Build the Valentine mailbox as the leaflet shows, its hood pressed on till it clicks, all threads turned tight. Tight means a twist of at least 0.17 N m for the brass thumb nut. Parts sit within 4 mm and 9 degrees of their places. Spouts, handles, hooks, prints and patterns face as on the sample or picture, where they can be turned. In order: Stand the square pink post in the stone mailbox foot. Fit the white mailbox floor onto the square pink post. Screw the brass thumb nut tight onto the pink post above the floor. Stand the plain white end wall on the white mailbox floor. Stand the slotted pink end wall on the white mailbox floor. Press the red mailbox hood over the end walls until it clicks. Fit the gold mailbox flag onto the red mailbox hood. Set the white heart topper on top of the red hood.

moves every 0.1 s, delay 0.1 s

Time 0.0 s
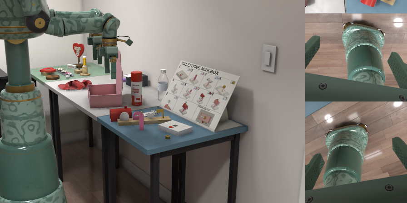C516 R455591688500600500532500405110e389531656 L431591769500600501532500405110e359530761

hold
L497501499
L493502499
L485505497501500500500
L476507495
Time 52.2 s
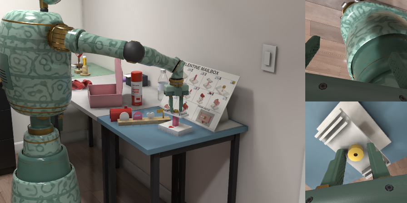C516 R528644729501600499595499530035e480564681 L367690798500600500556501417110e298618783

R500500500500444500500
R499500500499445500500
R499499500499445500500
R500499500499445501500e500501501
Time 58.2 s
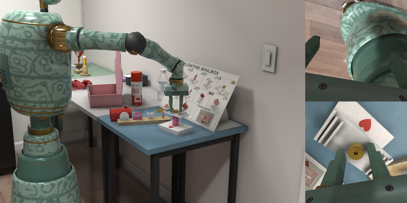C516 R529644728501600498400501494035e481555685 L367690798500600500556501417110e298618783

R500499500
hold
hold
R500500500500488500500
R500500500500474500500e500500500
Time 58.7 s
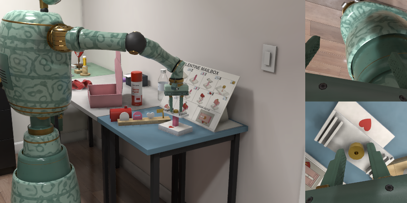C516 R529644729502600499401501488035e481556685 L367690798500600500556500417110e298618783

R499499500500460500500
R499499500500450501500
R499500499500446501500
R500500500499445501500
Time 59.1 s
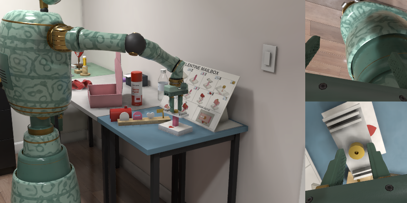C516 R528644728501600499423500437035e481556684 L367690798500600500556500417110e298618783

R500499500499445500500
R500499500500445500500e500503499
R500500499500446501500
R500500500500446501500
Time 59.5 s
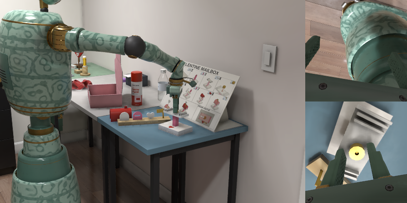C516 R529644728502600499491499400035e481559683 L367690798500600500556500417110e298618783

R500500500499445500500
R500500500499445500500
R499499500500445500500
R499500500500445501500e499503498
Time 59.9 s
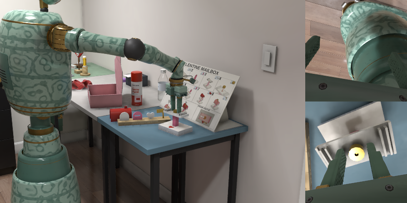C516 R529644729501600499572498430035e480562682 L367690798500600500556500417110e298618783

R500500500499445501500
R500499500499445500500
R500499500500445500500
R500499499500445500500
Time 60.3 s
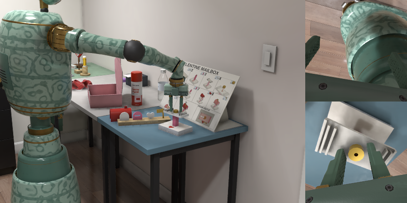C516 R529644728501600499600499503035e480564681 L367690798500600500556500417110e298618783

R500500500500445501500e500502501
R500500500499445501500
R500500500499445500500
R499500500500445500500
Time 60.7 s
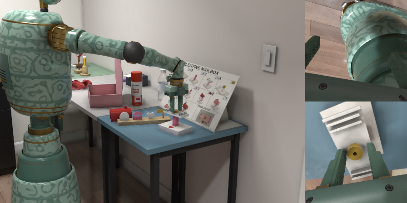C516 R529644728501600498575500566035e479565681 L367690798500600500556500417110e298618783

R500499500500445500500
R500499500500445500500
R500499500500445500500e500501499
R500500500499446500500
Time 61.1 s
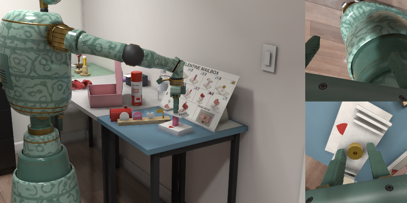C516 R529644728502600499505501600035e479567680 L367690798500600500556500417110e298618783

R500499500499454500500
R499500500500464501500
R500500500500475501500
R500500500500484500465
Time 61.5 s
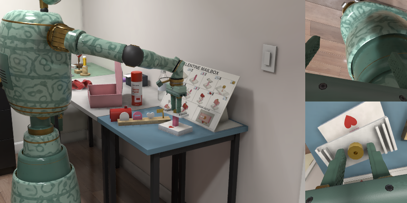C516 R529644728501600499444502583035e479568680 L367690798500600501556501417110e298618783

hold
R499499500500498500500
hold
hold
hold
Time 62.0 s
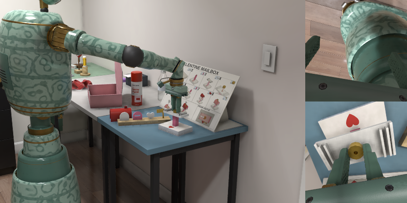C516 R529644728502600499439502579023e479568680 L367690798500600500556501417110e298618783

hold
R500499500500513500500
R500499500500526500500
R500499500500540500500
R499499500501549499500e501494499
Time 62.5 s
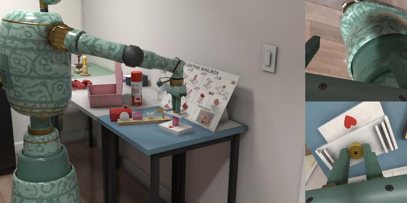C516 R529644728501600498460502592023e479568680 L367690798500600500556501417110e298618783

R499499500501554499500
R500499500501555499500
R500499501501555500500
R500499501501555499500
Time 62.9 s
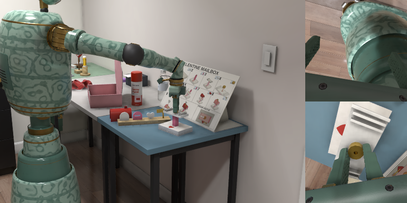C516 R528644728501600498535501594023e479567680 L367690798500600501556501417110e298618783

R500499502501556499500e501494501
R500500502501555499500
R501500502501555499500
R501500501501555498500
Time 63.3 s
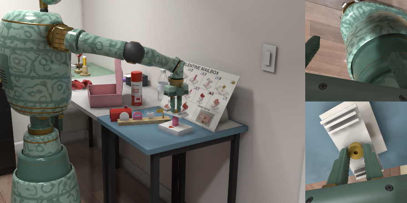C516 R528644728500600498595500531023e480565682 L367690798500600500556500417110e298618783

R501500501501555498500e501494500
R501500501501555498500
R502500501501555498500
R502500501501555498500
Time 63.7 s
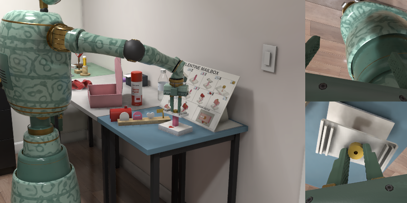C516 R528644728501600498589499454023e480563682 L367690798500600501556500417110e298618783

R501500500501555499500
R501501500500556499500e501492503
R501501500500556499500
R501501500500555499500
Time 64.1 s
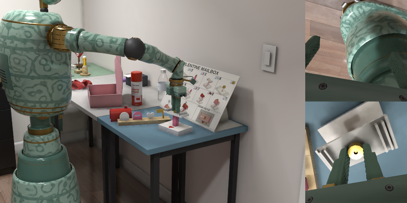C516 R528644728501600499538498408023e480561682 L367690798500600500556500417110e298618783

R501502500501555499500
R501502500501553499500
R500503500501544499500
R500503500500532499500
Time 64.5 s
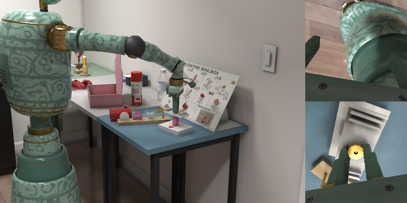C516 R528644728501600499464499407023e481559684 L367690798500600501556500417110e298618783

R500503500500523499500
R501504500501518499500
R501504500501516499500
R501504500501516499500e501497502
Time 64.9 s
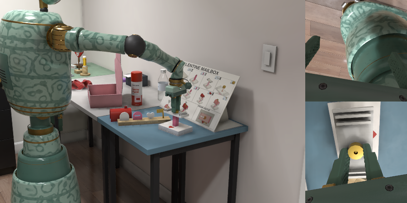C516 R528644728501600499433500426023e481558684 L367690798500600500556500417110e298618783

R501504500500516500500
R501504500500516499500
R500504500501516499500
R501504500501516499500
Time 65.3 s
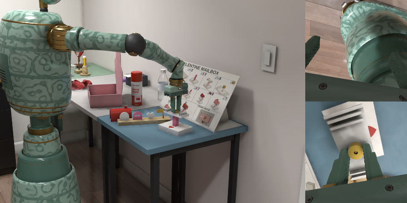C516 R528644728501600498419500441023e481557685 L367690798500600500556500417110e298618783

R501504500501516500500
R501504500501515500500
R501504500501516499500
R500504500500516499500
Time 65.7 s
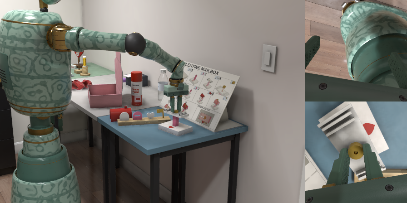C516 R528644728501600499407500464023e481556685 L367690798500600500556500417110e298618783

R500504500500516499500
R501504500501515499500
R501504500501515499500
R501504500501515499500
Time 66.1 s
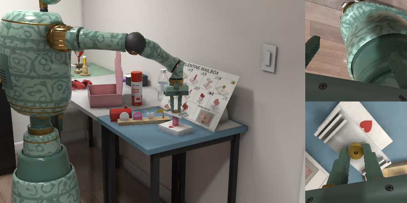C516 R528644728501600499401501483023e481556685 L367690798500600500556500417110e298618783

R501504500500510499500
hold
hold
R501503499
R501501499501499500511
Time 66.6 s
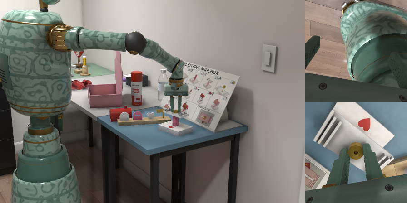C516 R528644729501600498400501495023e481556686 L367690798500600500556500417110e298618783

hold
hold
R499499500500500499500
R499499500
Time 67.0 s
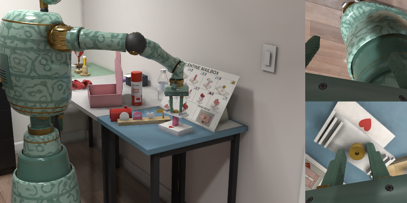C516 R529644728501600499400501495034e481556685 L367690798500600501556501417110e298618783

hold
hold
hold
R500499500500488500500
R500499500500474500500
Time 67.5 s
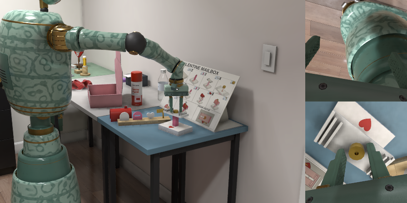C516 R529644728502600499400502493034e481556685 L367690798500600500556500417110e298618783

R499500500500461500500e501502500
R499500500499452501500
R499499501499447501500
R500499500500445501500
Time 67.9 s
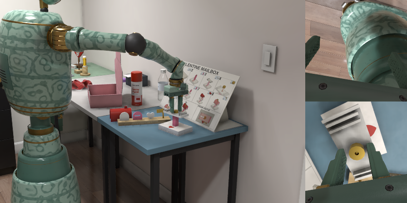C516 R528644728501600499421500439034e481556684 L367690798500600500556501417110e298618783

R500499500500445500500
R500500499500446500500
R499500500500446500500
R500499500499448501500e499503499
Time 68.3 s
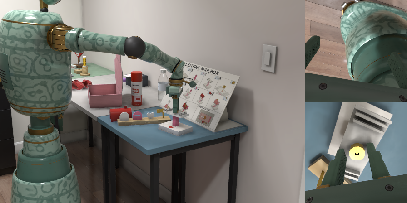C516 R529644728501600499488499401034e480560683 L367690798500600500556500417110e298618783

R500499500499455500500
R500499500500464500500
R499499499500475500500
R499499500500484500466
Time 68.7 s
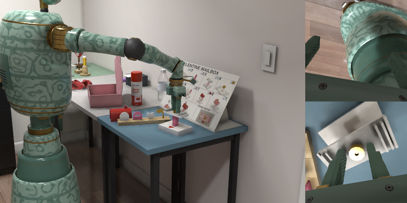C516 R528644728501600499546499411034e480561682 L367690798500600500556500417110e298618783

hold
R500500500
hold
hold
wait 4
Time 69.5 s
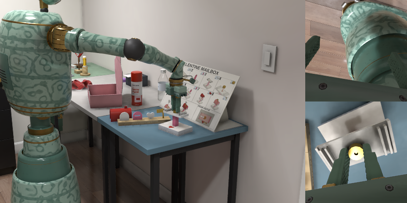C516 R528644728501600499554498416023e480562681 L367690798500600500556500417110e298618783

R500501500
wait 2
R500501500500507500500
R500502500500513500500
R500502500500516500500
R500502500500517500500
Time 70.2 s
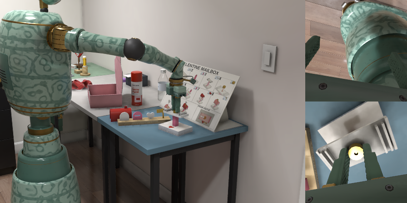C516 R528644728501600499541499409023e480561682 L367690798500600500556500417110e298618783

R500503500500517500500e501496503
R500503500500517500500
R500504500500516500500
R500504500500517500500
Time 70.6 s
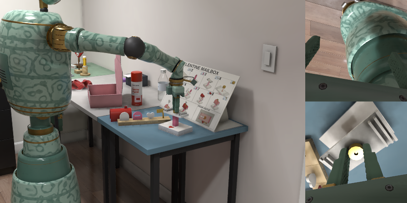C516 R528644728501600499519499402023e480560683 L367690798500600500556500417110e298618783

R500504500500517500500
R500505500500517500500
R500505500500517500500
R500506500500517499500
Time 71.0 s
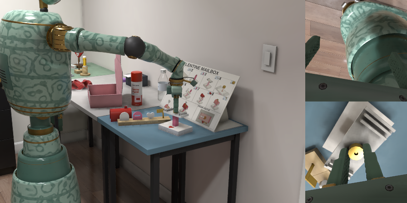C516 R528644728501600499498499400023e481560683 L367690798500600500556500417110e298618783

R500506500501516499500
R500506500501516500500
R500506500501517500500
R500506501500517500500
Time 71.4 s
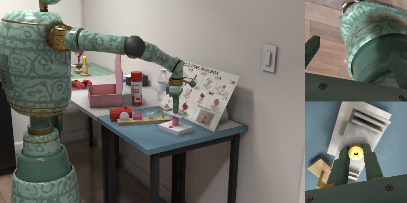C516 R528644728501600499475499403023e481559683 L367690798500600501556500417110e298618783

R500506501500517500500
R500506500501517500500
R500506500501517500500
R500506500501517499500
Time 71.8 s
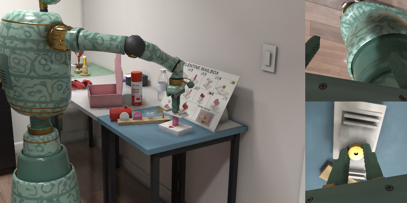C516 R528644728501600498452499412023e481559684 L367690798500600500556500417110e298618783

R500506501501517499500
R500506501501516500500
R500506501501516500500e501498503
R500506501501517500500
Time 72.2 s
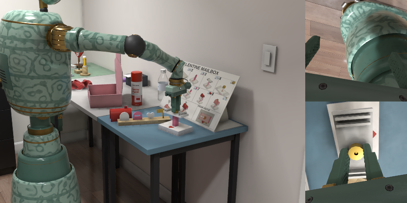C516 R528644728501600498433499426023e481558684 L367690798500600501556500417110e298618783

R500506501501517499500
R500506501501517499500
R500506501501517500500
R500506501501517500500
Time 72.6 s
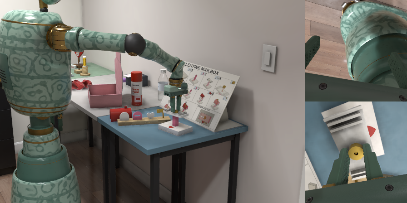C516 R528644728501600498416500446023e481557684 L367690798500600501556500417110e298618783

R500506501501517499500
R500506501501517499500
R501506501501516500500
R501506501501516500500
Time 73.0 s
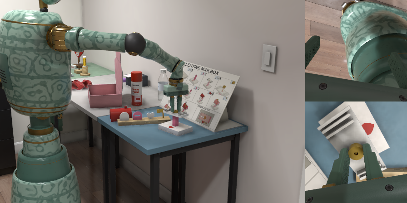C516 R528644728501600498406501465023e481556685 L367690798500600501556500417110e298618783

R500506500500517499500
R500506500500517499500
R500506500501517499500
R501506500501516499500
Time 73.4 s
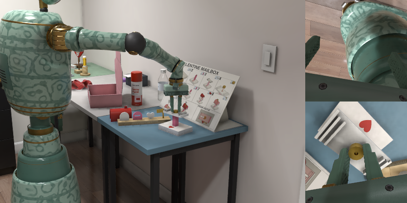C516 R528644728501600499400501491023e481556685 L367690798500600500556500417110e298618783

R501506500500510500500
hold
hold
hold
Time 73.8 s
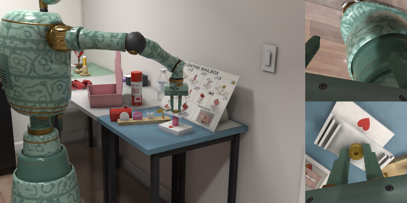C516 R528644728501600498400501499023e481556685 L367690798500600500556500417110e298618783

R500503500
R500501500500500499511
hold
R500499500
hold
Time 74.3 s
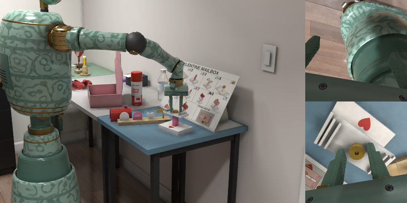C516 R529644729502600498400502499034e481555685 L367690798500600500556501417110e298618783

hold
hold
R500500500500488500500
R500500500500475500500e500500500
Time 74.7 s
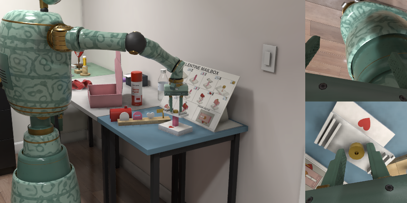C516 R528644728502600498400502498034e481555685 L367690798500600500556500417110e298618783

R500500500500461501500
R500499500500452501500
R499500499500447501500
R499500499500446500500
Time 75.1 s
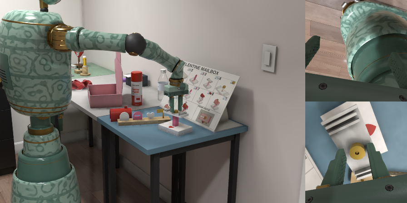C516 R529644728501600499418501443034e481557684 L367690798500600500556500417110e298618783

R500500500500446500500
R500500500499446500500e500502500
R500500500499446500500
R500499500500447501500
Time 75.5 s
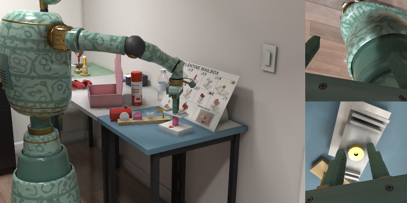C516 R528644728502600499482499402034e481559683 L367690798500600501556501417110e298618783

R500500499500454501500
R500500500500464500500
R500500500499476500500
R499499500499485500466
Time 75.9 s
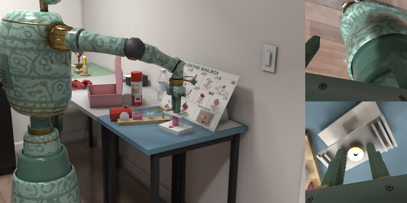C516 R529644728501600499542499409034e480561682 L367690798500600501556501417110e298618783

R499499500500493500500
R500500500
R500500500
hold
hold
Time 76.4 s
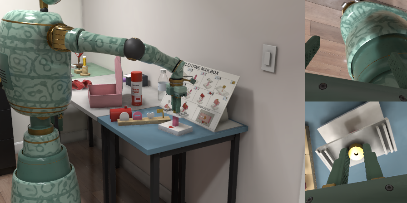C516 R528644728501600499550498413023e480561682 L367690798500600500556500417110e298618783

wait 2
R500500500500507500500
R500501500500513500500
R500501500500516500500
R500502500500516500500
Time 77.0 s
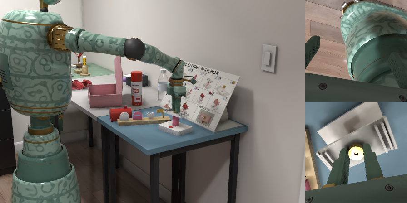C516 R528644728501600499539498408023e480561682 L367690798500600500556500417110e298618783

R500502500500516500500
R500502500500516499500
R500503500500516499500
R500503500501516500500
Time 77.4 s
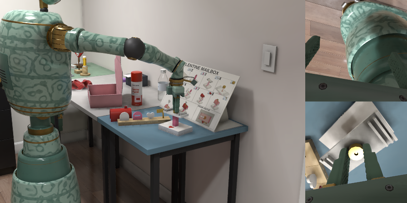C516 R528644728501600498520498402023e480561682 L367690798500600500556500417110e298618783

R500504500501516500500e501497502
R500504500501517500500
R500504500500517500500
R500505501500516499500
